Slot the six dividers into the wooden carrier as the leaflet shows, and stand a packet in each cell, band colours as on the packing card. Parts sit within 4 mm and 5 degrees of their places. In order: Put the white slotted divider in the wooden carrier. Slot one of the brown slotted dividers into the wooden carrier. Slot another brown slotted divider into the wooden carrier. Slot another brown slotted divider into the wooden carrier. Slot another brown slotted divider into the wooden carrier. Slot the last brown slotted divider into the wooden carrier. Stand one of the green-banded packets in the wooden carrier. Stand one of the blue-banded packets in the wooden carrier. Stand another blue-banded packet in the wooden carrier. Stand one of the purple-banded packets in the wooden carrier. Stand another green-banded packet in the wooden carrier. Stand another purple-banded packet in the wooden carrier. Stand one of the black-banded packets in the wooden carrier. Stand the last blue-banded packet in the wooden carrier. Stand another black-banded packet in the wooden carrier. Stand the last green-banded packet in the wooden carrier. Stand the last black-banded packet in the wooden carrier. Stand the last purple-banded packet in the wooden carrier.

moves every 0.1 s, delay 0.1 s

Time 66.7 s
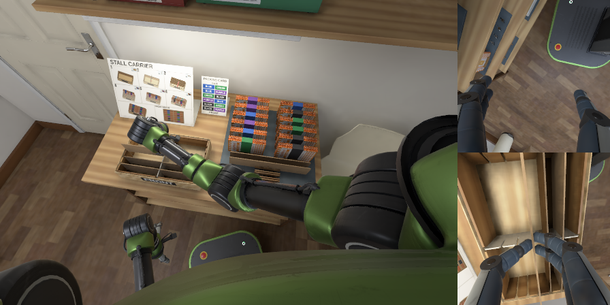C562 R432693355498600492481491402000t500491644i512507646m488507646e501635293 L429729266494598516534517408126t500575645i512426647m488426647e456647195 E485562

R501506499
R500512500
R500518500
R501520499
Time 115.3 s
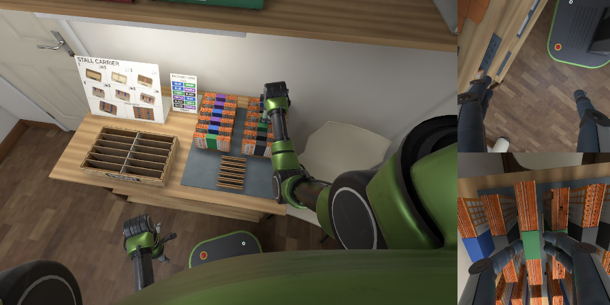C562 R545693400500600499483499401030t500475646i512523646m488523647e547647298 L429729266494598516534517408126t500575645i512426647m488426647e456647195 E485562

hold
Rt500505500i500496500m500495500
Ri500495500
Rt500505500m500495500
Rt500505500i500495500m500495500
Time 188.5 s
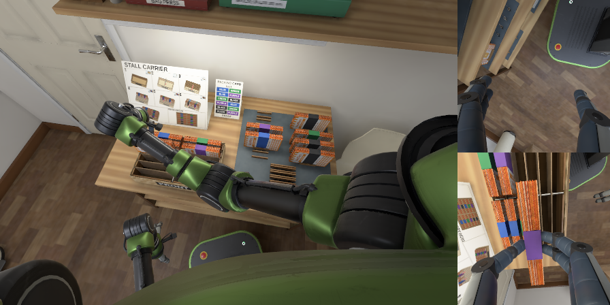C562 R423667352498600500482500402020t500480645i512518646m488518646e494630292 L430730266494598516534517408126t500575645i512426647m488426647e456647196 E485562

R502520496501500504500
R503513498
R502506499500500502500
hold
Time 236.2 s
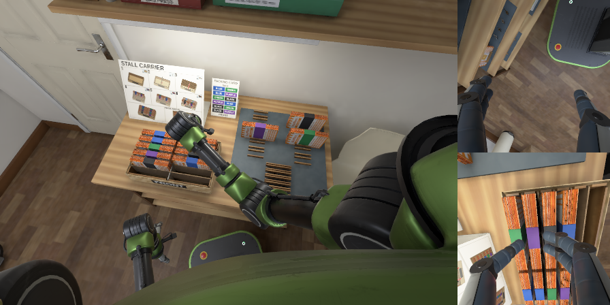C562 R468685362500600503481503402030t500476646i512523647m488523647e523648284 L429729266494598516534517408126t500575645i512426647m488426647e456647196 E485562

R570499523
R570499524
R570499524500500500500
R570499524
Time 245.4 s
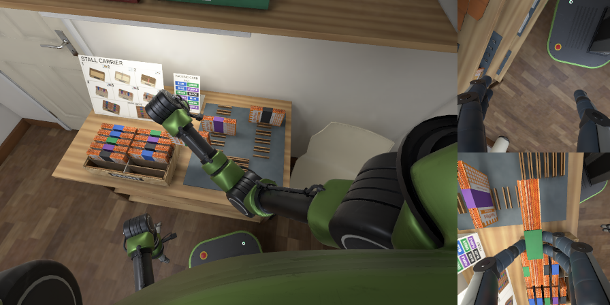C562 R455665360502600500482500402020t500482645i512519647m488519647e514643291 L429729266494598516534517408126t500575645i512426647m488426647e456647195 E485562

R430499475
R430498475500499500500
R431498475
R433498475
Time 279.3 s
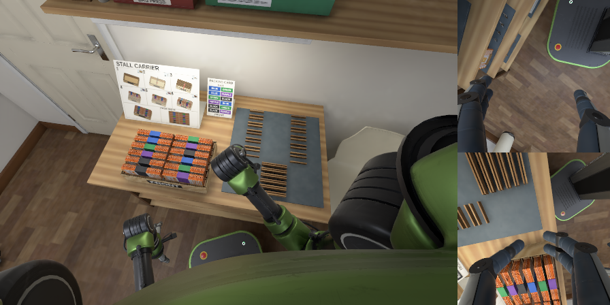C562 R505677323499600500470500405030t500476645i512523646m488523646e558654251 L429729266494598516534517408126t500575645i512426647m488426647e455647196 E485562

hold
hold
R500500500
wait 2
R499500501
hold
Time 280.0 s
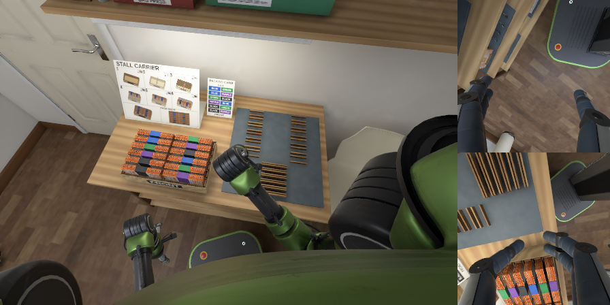C562 R506677322500600500469500405030t500476645i512523646m488523646e558654251 L429729266494598516534517408126t500575645i512426647m488426647e456647196 E485562

hold
hold
hold
hold
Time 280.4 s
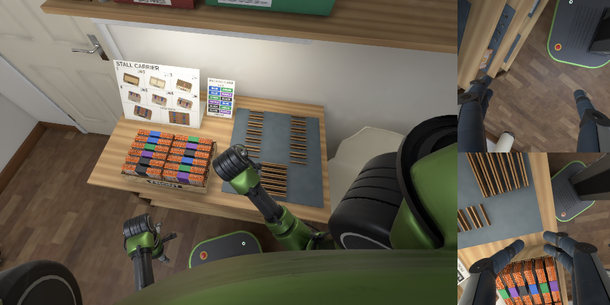C562 R506677323500600500469500405030t500476645i512523646m488523646e558654251 L429729266494598516534517408126t500575645i512426647m488426647e456647196 E485562

hold
hold
hold
hold
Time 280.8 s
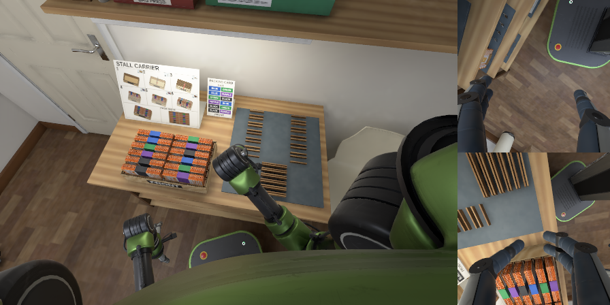C562 R506677323500600500469500405030t500476645i512523646m488523646e558654251 L429729266494598516534517408126t500575645i512426647m488426647e456647196 E485562

hold
hold
hold
hold
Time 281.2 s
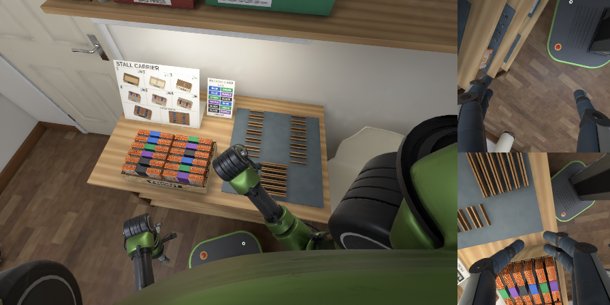C562 R506677323500600500469500405030t500476645i512523646m488523646e558654251 L429729266494598516534517408126t500575645i512426647m488426647e456647196 E485562

done
